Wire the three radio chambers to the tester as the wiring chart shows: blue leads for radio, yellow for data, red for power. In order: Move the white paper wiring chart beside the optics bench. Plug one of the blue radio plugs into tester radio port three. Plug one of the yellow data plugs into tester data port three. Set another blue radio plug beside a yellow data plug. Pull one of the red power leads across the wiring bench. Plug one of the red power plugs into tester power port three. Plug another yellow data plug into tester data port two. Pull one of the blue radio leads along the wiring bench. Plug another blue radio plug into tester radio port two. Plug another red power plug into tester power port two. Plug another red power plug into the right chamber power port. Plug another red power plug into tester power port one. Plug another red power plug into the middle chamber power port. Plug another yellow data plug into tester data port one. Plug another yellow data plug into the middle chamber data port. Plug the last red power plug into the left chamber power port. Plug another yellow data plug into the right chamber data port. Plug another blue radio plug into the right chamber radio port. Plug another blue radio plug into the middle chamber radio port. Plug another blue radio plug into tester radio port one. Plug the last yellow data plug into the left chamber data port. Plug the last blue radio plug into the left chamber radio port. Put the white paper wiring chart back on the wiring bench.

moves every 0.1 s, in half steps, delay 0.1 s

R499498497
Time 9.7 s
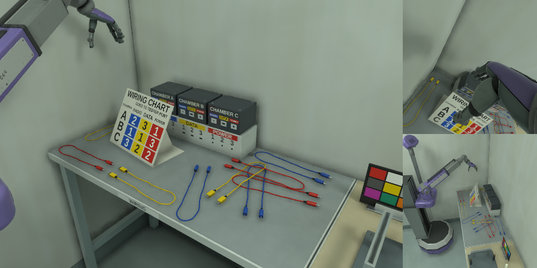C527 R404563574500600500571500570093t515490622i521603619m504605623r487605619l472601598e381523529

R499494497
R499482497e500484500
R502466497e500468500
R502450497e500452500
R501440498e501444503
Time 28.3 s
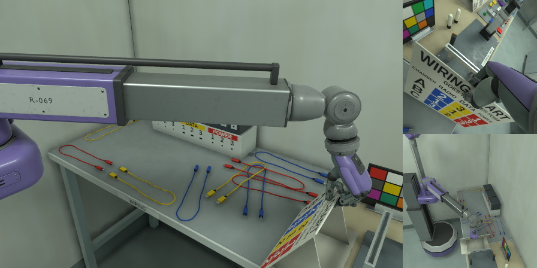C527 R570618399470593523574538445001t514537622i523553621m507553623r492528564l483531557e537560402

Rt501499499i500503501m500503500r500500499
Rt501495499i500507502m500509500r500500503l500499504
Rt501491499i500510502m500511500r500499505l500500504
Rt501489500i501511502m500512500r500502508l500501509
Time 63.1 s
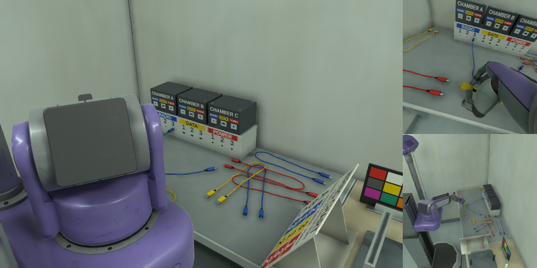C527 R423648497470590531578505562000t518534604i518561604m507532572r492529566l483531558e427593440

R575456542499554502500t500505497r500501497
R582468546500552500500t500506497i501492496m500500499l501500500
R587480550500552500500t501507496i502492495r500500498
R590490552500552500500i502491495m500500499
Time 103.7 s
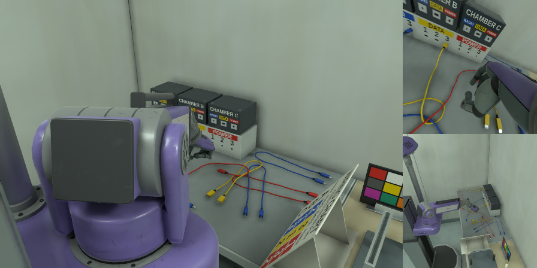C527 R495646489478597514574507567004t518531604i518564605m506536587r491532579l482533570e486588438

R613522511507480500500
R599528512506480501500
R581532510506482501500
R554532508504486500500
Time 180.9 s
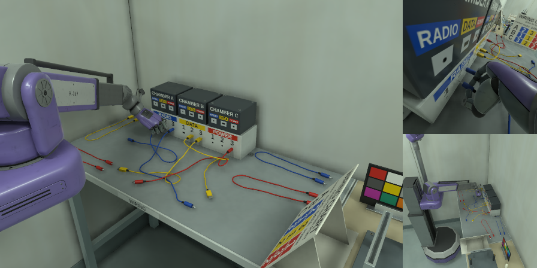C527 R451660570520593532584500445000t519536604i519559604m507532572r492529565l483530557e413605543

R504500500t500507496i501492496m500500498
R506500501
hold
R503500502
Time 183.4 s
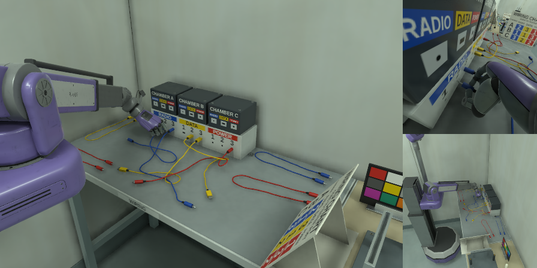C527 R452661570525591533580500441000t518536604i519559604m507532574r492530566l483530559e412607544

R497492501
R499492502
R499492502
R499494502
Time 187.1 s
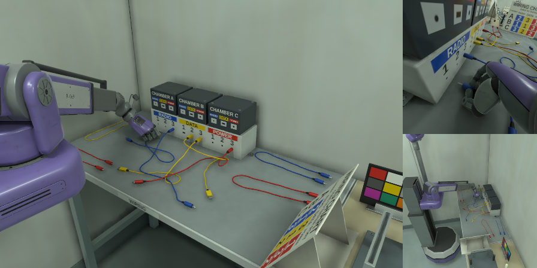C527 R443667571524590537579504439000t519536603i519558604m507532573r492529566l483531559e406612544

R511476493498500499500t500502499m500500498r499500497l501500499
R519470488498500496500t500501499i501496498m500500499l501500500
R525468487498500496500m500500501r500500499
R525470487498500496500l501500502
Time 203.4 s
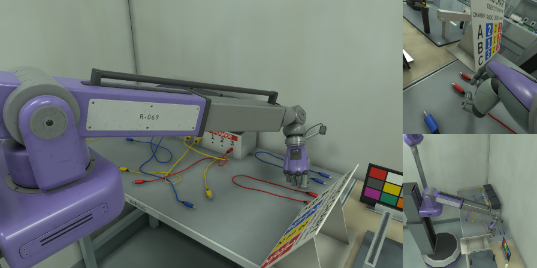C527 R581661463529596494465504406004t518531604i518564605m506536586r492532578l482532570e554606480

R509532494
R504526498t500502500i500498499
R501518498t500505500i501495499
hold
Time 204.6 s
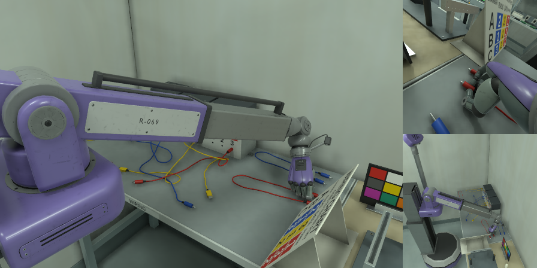C527 R583667463529596494465504406000t518536602i519559602m506534582r492530574l483531565e556611480

Rt500506498m500499496r500499496l501499496
R498502499m500499496r500499496l500499496
R498496499m500499496r500499496
R498490499m500499496r500499496l500500498
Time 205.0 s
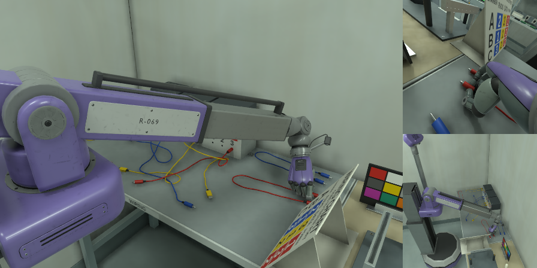C527 R583667463529596494465504406000t518537603i519559603m507532577r492529569l484530560e556611480

R500482500t500506497m500499496r500500496l500501498
R499474497t500503498i501494498m500500497r500500496
R499468497t500501499i501496499
R499464497i501496498m500501499r500501498l501500502
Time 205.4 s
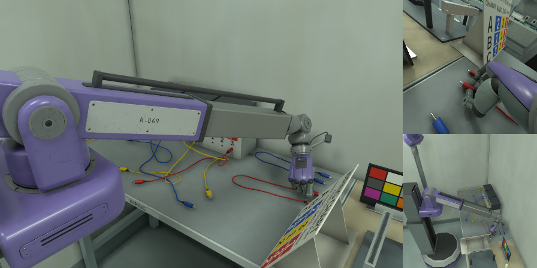C527 R583664463529596494465504406000t518536604i519559604m507532572r492529565l483531557e556607479

R500468500m500501500r500501499
R498476499m500501501r500501500l501500503
R498486499
hold
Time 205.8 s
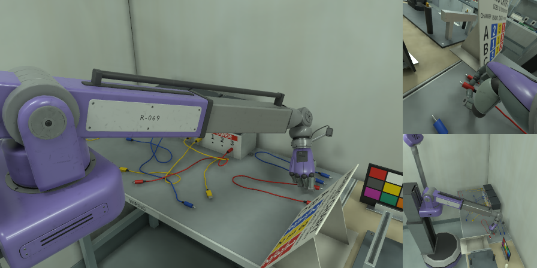C527 R583659463529596494465504406000t518536604i519559604m507533572r492529566l483531558e555603479

hold
hold
R492482502500492500500
R480468506498482499500
R455454515498470499500
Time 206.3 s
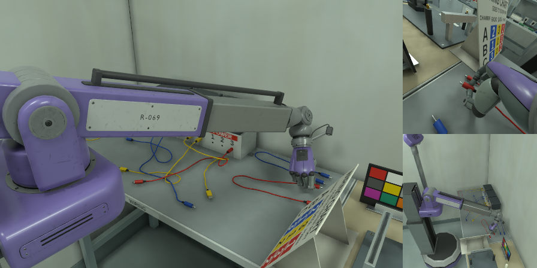C527 R582656463529596495470504405000t518536604i519559604m507533573r492530566l483531558e553600479

R434452522500464500500
R412452532500460500500
R397458539498460499500t500502499
R388466543498462499500t501503498i501494496m500500499r499500497l501500500
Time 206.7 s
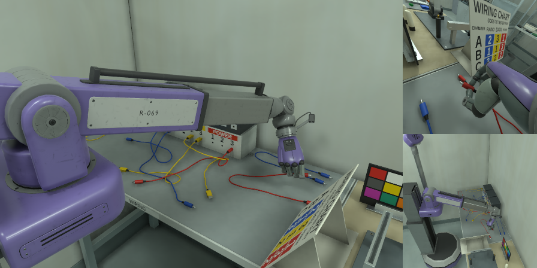C527 R566647470530595502495503400000t518536604i519559604m507533573r492530566l483531558e531593481

R387472545499464502500t501504498i501493496m500500498
R387476545499466502500t500505497i501493496l500500499
R386480546499466502500t500506497i501492496
R386484546500468500500m500500499
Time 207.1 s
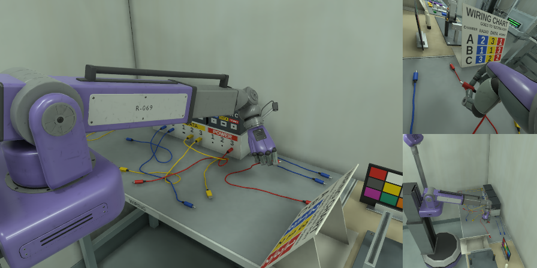C527 R547643478529596507516502401000t518536604i519559604m507533571r492529565l483531557e506588484

R386486546500468500500r500500498
R386488546500470500500
R388490547501470503500i502493495
R386492549501470503500
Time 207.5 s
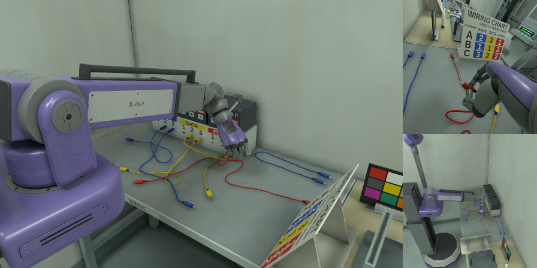C527 R525640488527595512536501407000t518536604i519558604m507533570r492529564l483531557e483586486

R386494549499468502500
R385494551500468500500
R387496552500468500500
R388496555502468501500
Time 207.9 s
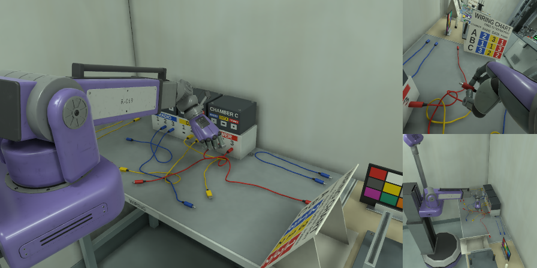C527 R500639500524595518558501418000t517536604i520558603m507533570r492529564l483531557e461585489

R390498554501468503500
R391500557501466503500t502507496
R393504561499464502500
R397508565500462500500
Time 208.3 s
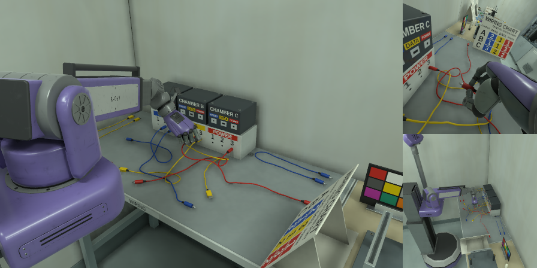C527 R481639510520596522572501431000t517536604i520558603m507533570r492529564l483531557e442585492

R403512571500458500500
R419518579502456501500
R444522578502458501500
R500516557503476499500
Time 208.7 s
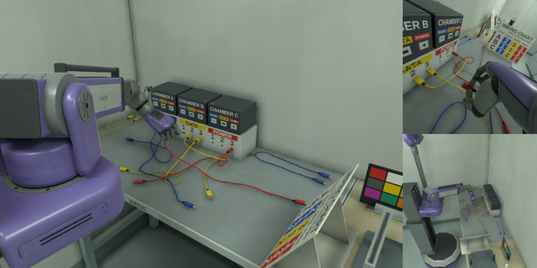C527 R463642526513596526590500456000t518536604i520558603m507533570r492529564l483531557e429588498

R555506525506496499500
R593510499508510498500t502507495i500494497
R602520484508512498500
R601532474507512497500
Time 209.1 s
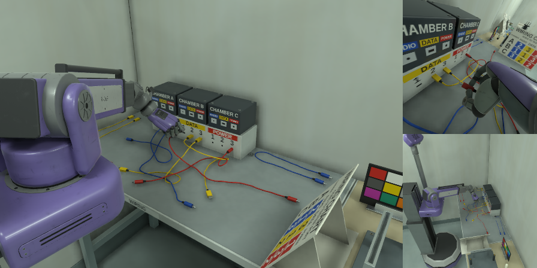C527 R476645528515594530589500455000t518536604i519558603m507533570r492529564l483531557e439591499

R599538470507510497500
R601542471508510495500
R599544475508510495500
R587542482505510496500
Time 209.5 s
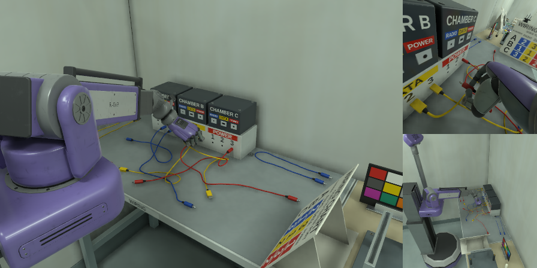C527 R493652524518593532587500451000t519536604i519558603m507533570r492529564l483531557e454598495

R573538489504510498500
R556528497504508498500
R538518503504506498500
R524510503502504497500
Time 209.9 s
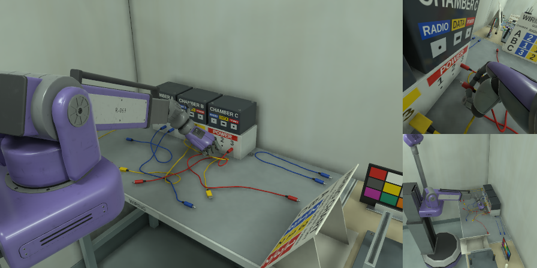C527 R506659522521592534584501446000t519536604i519558603m507533570r492529564l483531557e463604496

R512504503t500504497i501496498
R506500502t499502498i500498499
Rm500500502r500500499l501500502
Rr499500500l501500503
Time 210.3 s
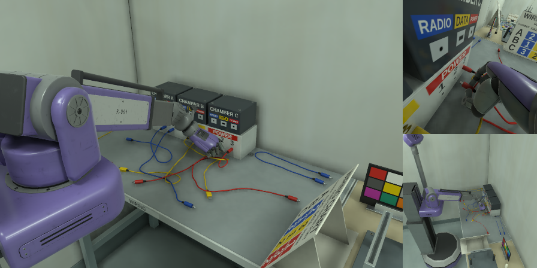C527 R508660523522591534583500445000t519536604i519559604m507533570r492529564l483531557e464605497

Ri501496498m500500503
hold
hold
hold
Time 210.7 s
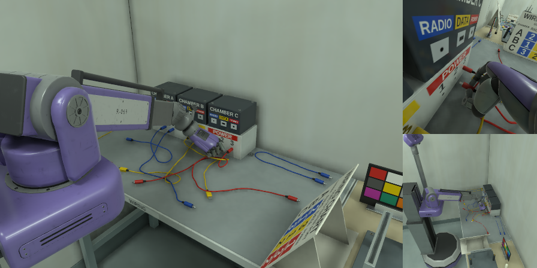C527 R508660523523591534583500445000t518536603i519560604m507533573r492529566l483531558e464605497

hold
hold
Rt500501499r500500499l501500502
hold
R502498497
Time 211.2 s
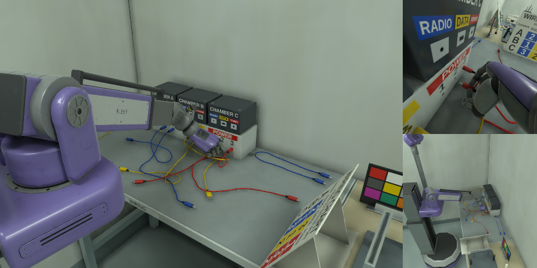C527 R508660523523591534583500445000t518536603i519559604m507533573r492529566l483531559e464605497

hold
hold
hold
R509498501502504501500
R517498503
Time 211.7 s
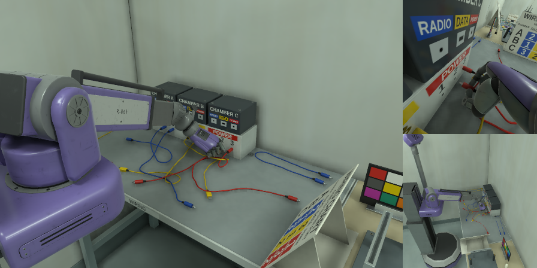C527 R509660523523591534583500444000t518536604i519559604m507533573r492529566l483531559e465605497

R519498507500504500500
R512498507
R507498504
R505498503
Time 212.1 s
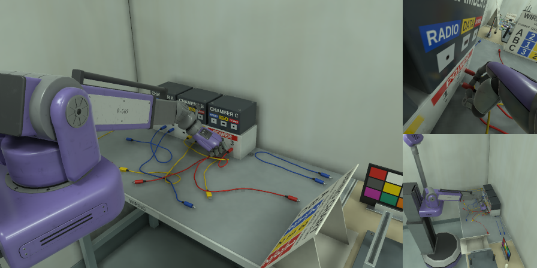C527 R511660525523591533582500443000t518536604i519559604m507533573r492529566l483531559e467605500

hold
R502498501
hold
R504498498
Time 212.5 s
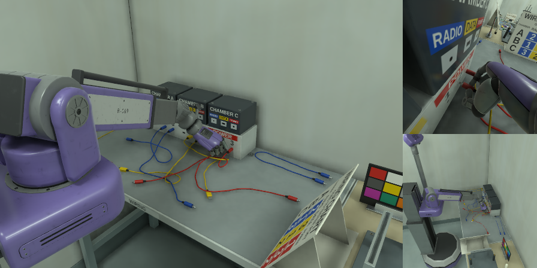C527 R512660525523591533582500443000t518536603i519559604m507533573r492529566l483531559e467605500

R503500499
hold
hold
R503498499
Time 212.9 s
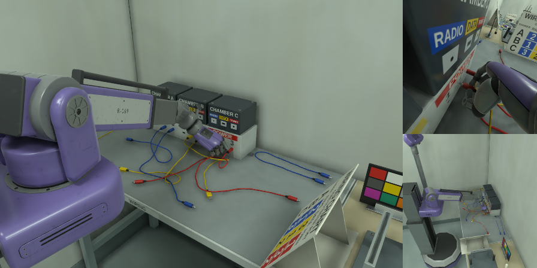C527 R512660525523591533582500443000t518536603i519559604m507533573r492529566l483531559e467606500

hold
hold
Ri500495497
Rt500502499i501494497m500500499r500500498l501500500
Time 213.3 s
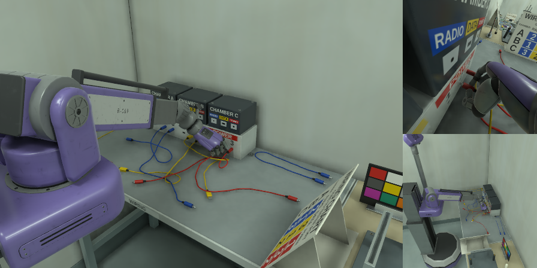C527 R512660525523591533582500443000t518536603i519559604m507533573r492529566l483531559e467606500

Rt500501500i501495498m500500498r500500497
Ri501496498m500500499r500500498
Rm500500501l501500501
Rl501500502
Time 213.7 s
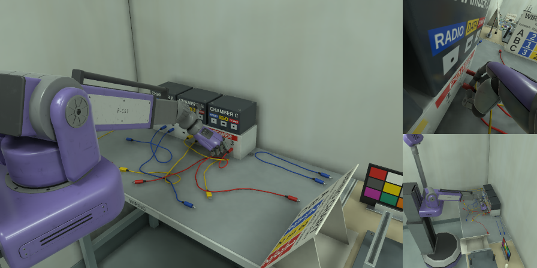C527 R512660525523591533582500443000t518536604i519559604m507533573r492529566l483531558e467605500

hold
R500496500503500499500t501504498i501494497
R502492501503502499500t501505497i501493496m500500499r500500498l500501500
R503492502505504496500t501507496i501492495m500500498
